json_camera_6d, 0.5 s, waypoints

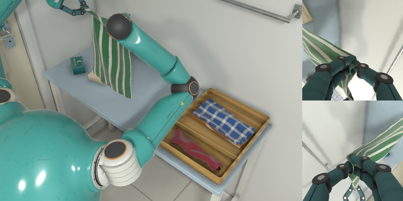R -101 -263 1088, -5 -24 97, -41 89 20, 0, tips 0 -6 146, 12 4 146, -12 3 147. L -260 -358 1181, 73 19 66, 41 -89 -20, 0, tips 0 6 146, 12 -2 146, -12 -3 147. Base. Camera 966, 1 -73 -68
{"right": {"position": [-0.101, -0.263, 1.088], "rotation": [0.913, 0.384, 0.136, -0.405, 0.893, 0.198], "gripper": 0.000, "thumb": [0.000, -0.006, 0.146], "index": [0.012, 0.004, 0.146], "middle": [-0.012, 0.003, 0.147]}, "left": {"position": [-0.260, -0.358, 1.181], "rotation": [-0.551, -0.416, 0.723, 0.410, -0.890, -0.199], "gripper": 0.000, "thumb": [0.000, 0.006, 0.146], "index": [0.012, -0.002, 0.146], "middle": [-0.012, -0.003, 0.147]}, "base": [0.000, 0.000, 0.000]}

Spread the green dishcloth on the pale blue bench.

{"right": {"position": [-0.033, -0.259, 1.088], "rotation": [0.911, 0.385, 0.147, -0.408, 0.892, 0.195], "gripper": 0.000, "thumb": [0.000, 0.012, 0.136], "index": [0.012, -0.008, 0.140], "middle": [-0.012, -0.012, 0.140]}, "left": {"position": [-0.193, -0.355, 1.183], "rotation": [-0.558, -0.413, 0.720, 0.405, -0.893, -0.198], "gripper": 0.000, "thumb": [0.000, -0.012, 0.137], "index": [0.012, 0.008, 0.140], "middle": [-0.012, 0.012, 0.140]}, "base": [0.000, 0.000, 0.000]}
